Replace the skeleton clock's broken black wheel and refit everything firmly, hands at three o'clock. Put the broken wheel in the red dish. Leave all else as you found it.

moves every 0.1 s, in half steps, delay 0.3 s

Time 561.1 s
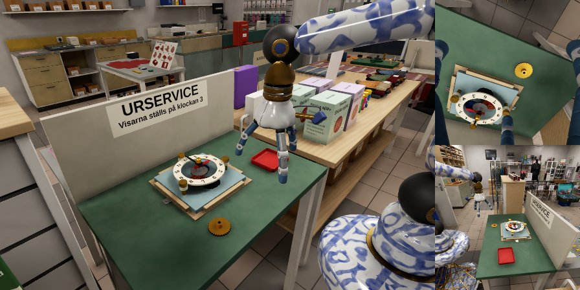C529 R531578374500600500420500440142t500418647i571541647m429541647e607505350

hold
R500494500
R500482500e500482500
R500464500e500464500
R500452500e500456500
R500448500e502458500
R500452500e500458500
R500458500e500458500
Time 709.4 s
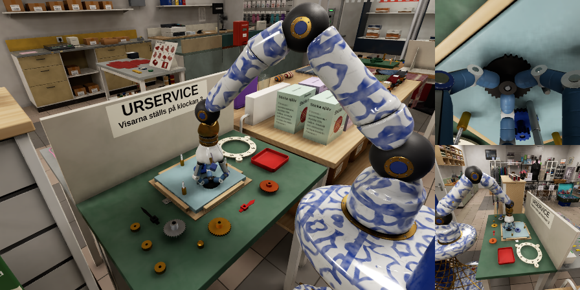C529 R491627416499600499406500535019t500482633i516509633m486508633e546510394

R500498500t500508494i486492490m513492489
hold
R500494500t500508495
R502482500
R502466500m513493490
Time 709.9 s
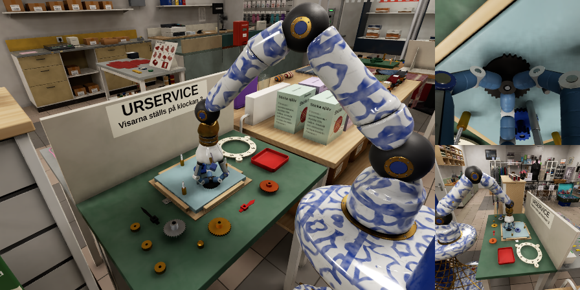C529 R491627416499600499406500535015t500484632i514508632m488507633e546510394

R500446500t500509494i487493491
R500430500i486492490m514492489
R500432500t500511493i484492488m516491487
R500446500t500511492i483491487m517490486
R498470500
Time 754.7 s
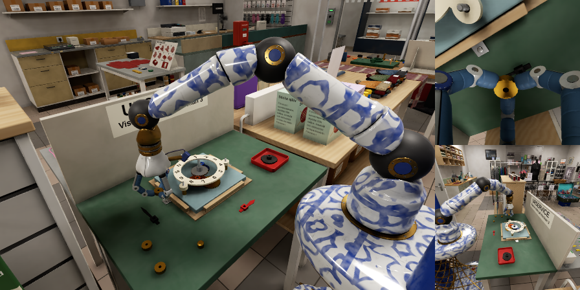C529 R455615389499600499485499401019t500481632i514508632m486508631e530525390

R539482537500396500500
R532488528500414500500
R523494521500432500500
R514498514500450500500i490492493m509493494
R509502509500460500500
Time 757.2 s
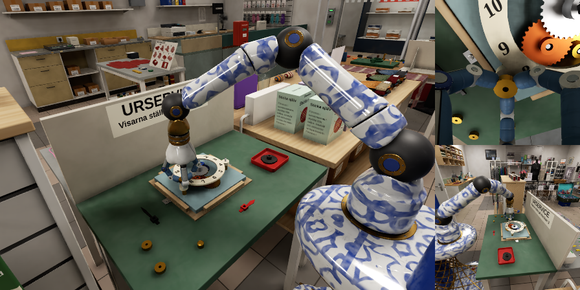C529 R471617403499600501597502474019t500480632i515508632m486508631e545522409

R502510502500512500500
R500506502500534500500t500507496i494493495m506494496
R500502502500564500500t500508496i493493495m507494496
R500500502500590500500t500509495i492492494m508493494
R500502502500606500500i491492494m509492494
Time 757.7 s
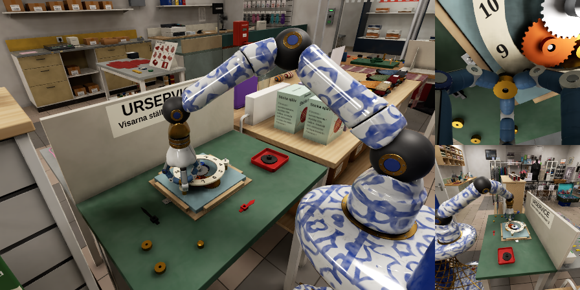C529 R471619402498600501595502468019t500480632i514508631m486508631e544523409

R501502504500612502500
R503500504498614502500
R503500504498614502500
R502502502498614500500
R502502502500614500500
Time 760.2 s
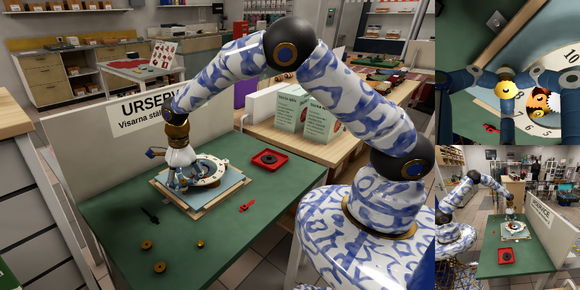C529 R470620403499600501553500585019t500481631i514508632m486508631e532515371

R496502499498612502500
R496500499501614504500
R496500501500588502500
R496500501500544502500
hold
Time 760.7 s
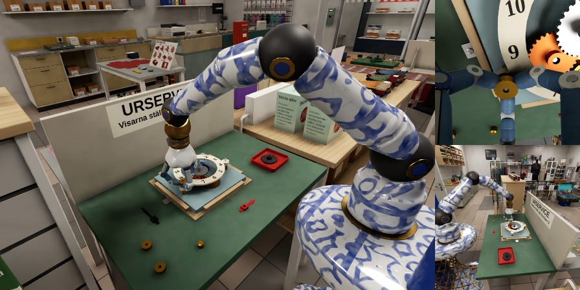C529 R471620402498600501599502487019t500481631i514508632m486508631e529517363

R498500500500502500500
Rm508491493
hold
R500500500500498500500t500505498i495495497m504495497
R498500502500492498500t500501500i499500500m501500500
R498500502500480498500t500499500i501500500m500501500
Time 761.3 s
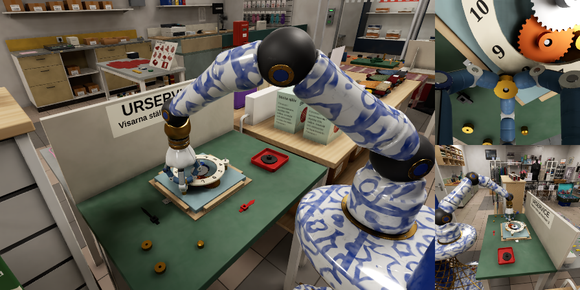C529 R471620402498600502591502458019t500481632i515508632m486508631e528519359

R498502500500464498500t500498500i502500500m499501500
R498502500500438498500t500498499i502500499m499501499
R498500500500408498500t500497499i502500499m498501499
R500500500500388498500t500494500i508504499m493504500
R502500500500382498500t500495501i507504500m492505501
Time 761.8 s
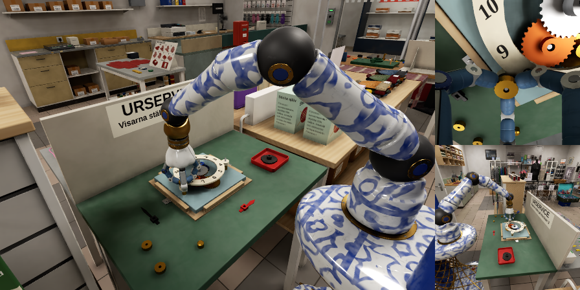C529 R470620402499600502596501472022t500479632i516510633m484509632e529519360

R500500500499382496500m494503502
R500498500499382496500i502501501m498501501
R500500500500382498500
R502500500500382498500
R500500500500380498500i499500500
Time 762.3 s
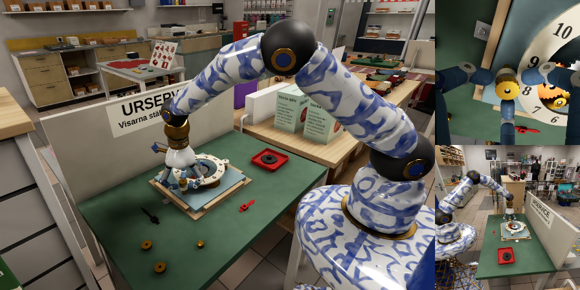C529 R470620402499600501576500565038t500473632i523513632m477514632e531516368

R500500500500382498500
R500500500500382498500
R502500500500382498500
R500500500500382498500
R500500500500382498500
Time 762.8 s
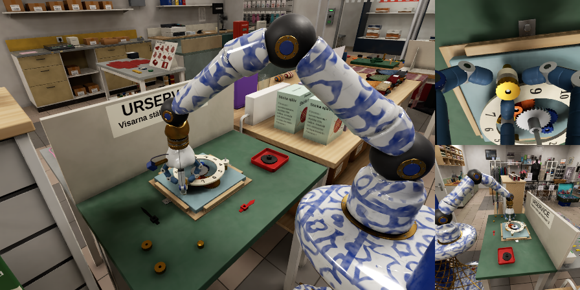C529 R470620402499600502476498597038t500473633i524513633m476514632e534514377

R500500500500382498500
R500500500500382498500
R500500500500382498500
R502500500500382498500
R500500500502382498500
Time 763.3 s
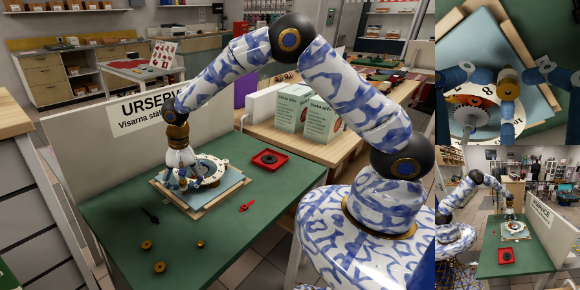C529 R470620402498600501403498522038t500473633i523513633m476514632e537514385

R500500500502382498500
R500500500500382498500
R502498500500382498500
R500498500500382500500
R500500500500382500500
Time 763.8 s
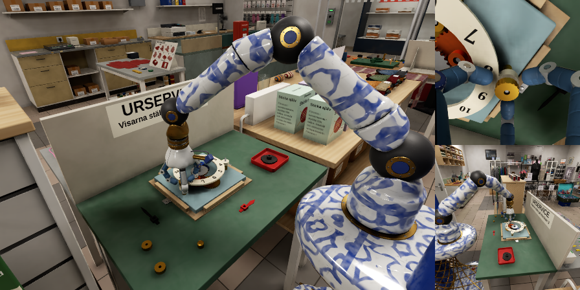C529 R470620402499600502436501423038t500473633i523513633m476514632e539516394

R500500500500382498500
R502500500500382498500
R502500500500382500500
R500500500500382500500
R500500500500408500500
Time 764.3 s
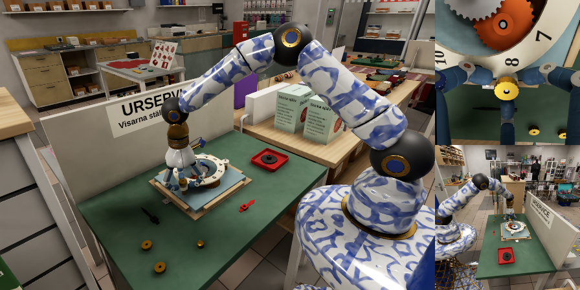C529 R470620402499600501540501408038t500473633i523513633m476514632e542520402

R500500500500456500500
R502500500500488500500
hold
hold
R498496500500500500500t500505500i496498500m504498500
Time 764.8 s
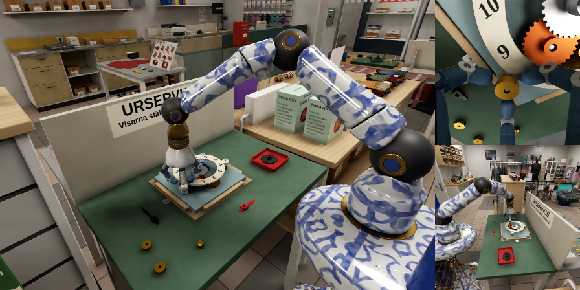C529 R470620402499600501595501470038t500473633i523513633m476514632e544523409

R496492501498494500500
R498492500498492498500i496498500m504498500
Rt500503500i496497500m504497500
Rt500503500i496498500m504497500
Rt500503500i497498500
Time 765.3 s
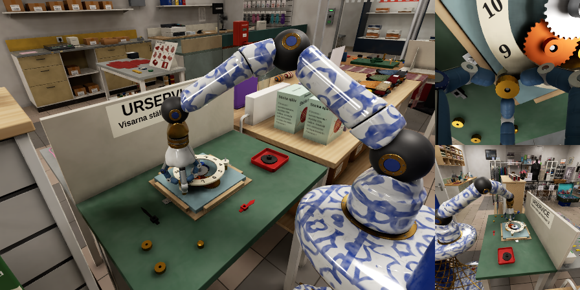C529 R470619402499600501596501472034t500475633i522512633m478513632e544524409

Rt500499499i498499499m501500499
Rt500503497i493496495m506497496
R500500500498524500500t500505496i490494493m509495494
R498498500500566500500i491495494m507496495
R498498500500598500500i491495494m508495495
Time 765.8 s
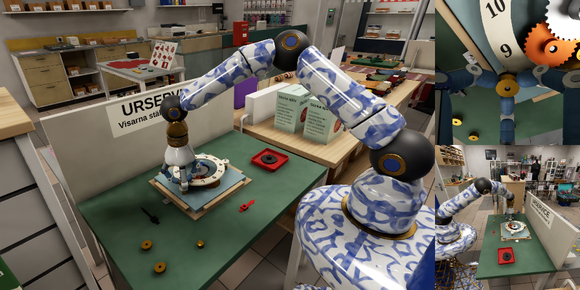C529 R470618402500600500597500475024t500480632i517510633m483510632e544524409

R498498500500608500500t500505497i489494493m510494493
R500496500500608500500t500506496i487494491m511493492
R500496500500608500500t500507496i486493491m512492492
R500496502500610500500t500508496i486493490m512492491
R500496502500610498500
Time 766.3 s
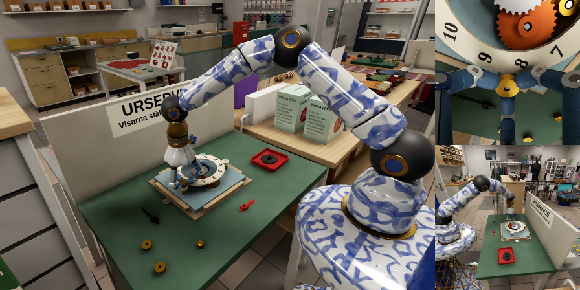C529 R470619402499600499556500417020t500482630i516509632m485509631e543521405

R500496502500608498500t500507496i487494491m511493492
R500496500500608498500t500506497i488494492m510493493
R502496500500608498500t500505497i489495492m509493493
R502496500500608500500i490495493m508494494
R502496500500608500500t500504497i491496493
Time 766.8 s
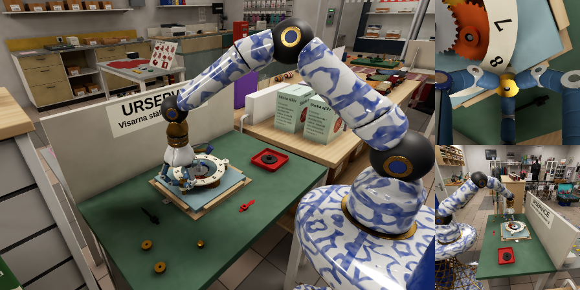C529 R470619402499600499469499405020t500482631i516509632m485509631e541517397

R502496500500608500500t500504498i491496494
R502496500500608498500m508495495
R502496500500608498500
R502496500500608500500
R502496500500610500500m507495494
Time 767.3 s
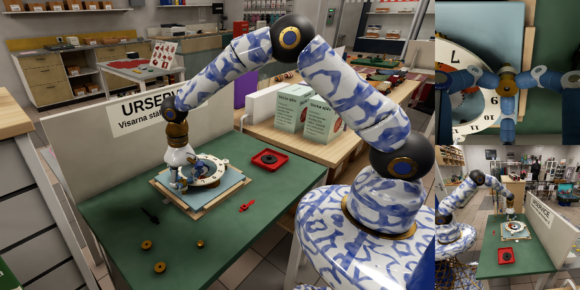C529 R470619402499600500401499486020t500481631i515509632m485509631e538515389

R502496500500610500500i492496494
R502496500500608500500t500504498
R500496500502608500500t500503498i493496495m507495495
R500496498500608500500
R500496498500608500500t500504497
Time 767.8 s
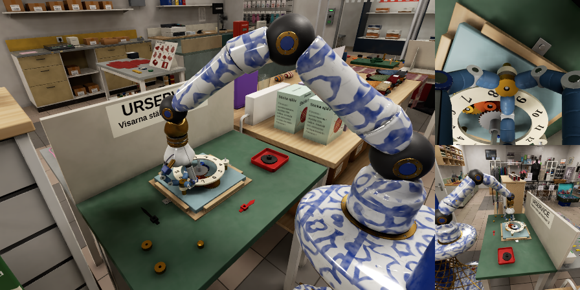C529 R470619402500600500429500570020t500481631i515509632m485509631e535514381

R500496498500608500500
R500496498502608500500
R500494500500608502500i493496495m507495494
R500494500500608502500
R500494500500608500500
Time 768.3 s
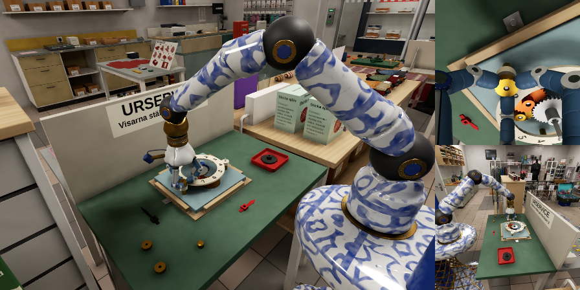C529 R470619403500600499531501595020t500481631i515509632m485509632e533515374

R500496498500610500500
R498496500502610500500m508494494
R500496500502608500500
R500496500502608502500i493495495
R500494500500584502500
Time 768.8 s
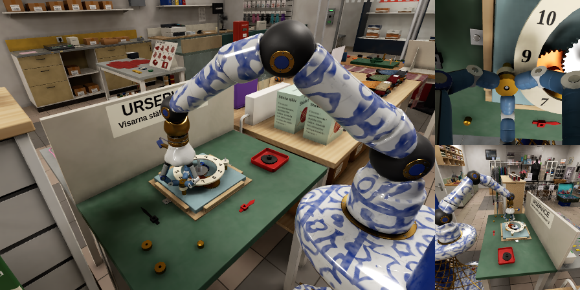C529 R470619402499600498594501534020t500481631i515509632m485509632e530516367

R500494500500542500500
hold
Rm507494494
hold
R500496502500496500500t500502499i496498498m503497497
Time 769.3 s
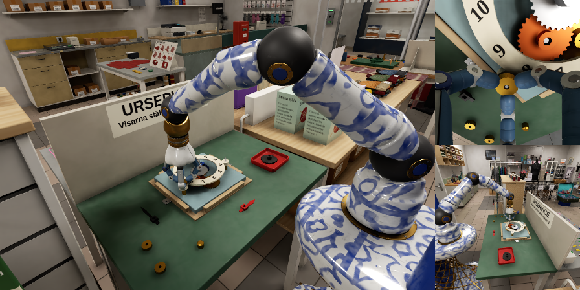C529 R470619402499600499590501457020t500481631i515509632m485509632e529518360

R500496502502490500500t500500501i499500500m501500500
R500498502502478500500t500499500i501500500m499500500
R500498502500462498500t500498500i502500500m499501500
R500500502500436498500t500497499i502500499m498501499
R500500500500406498500t500497499i503501499m498502499
R502500500500388500500t500494500i506503499m493504500
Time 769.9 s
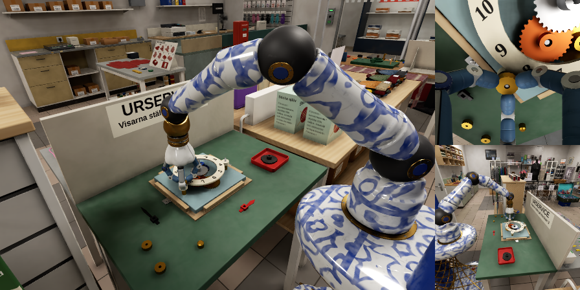C529 R470618402498600500592501461021t500481632i516510633m485510632e529518360

R502500502500382500500t500496501i506503500m494503501
R500500500500382500500t500497502
R500500500500382498500i502501501
R500500502500382498500
R500500500500382500500
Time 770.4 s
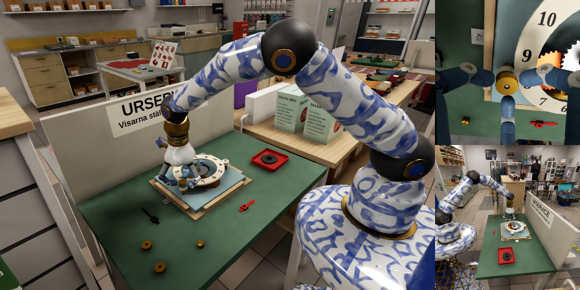C529 R470618402499600500589501546034t500474631i522512632m478513632e531516367

R500500500500382500500
R502500500500382500500
R502500500500382500500
R500500500500382500500
R500500500500382500500
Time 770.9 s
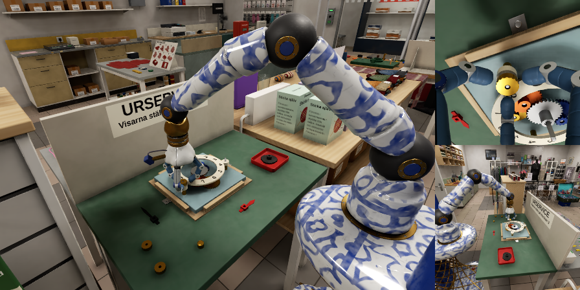C529 R470618402499600500498500600038t500473633i524513633m477513632e534514375

R500500500500382498500
R500500500500382498500
R500500500500382500500
R502500500500382500500
R502498500500380500500
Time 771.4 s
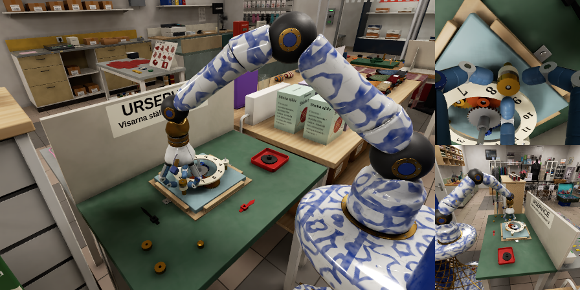C529 R470618402498600500415499553038t500473633i524513633m477513632e537514384

R500500500500380500500
R500500500500382500500
R500500500500382500500
R500500500500382500500
R500498500500382500500
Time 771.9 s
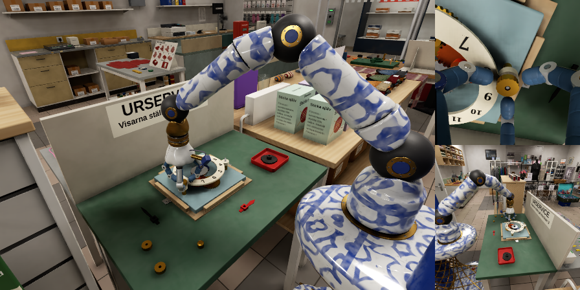C529 R470618402499600500415499447038t500473633i524513633m477513632e540515392

R500498500500382500500
R500500498500382502500
R500500500500382502500
R502500500500382500500
R500500500500382500500
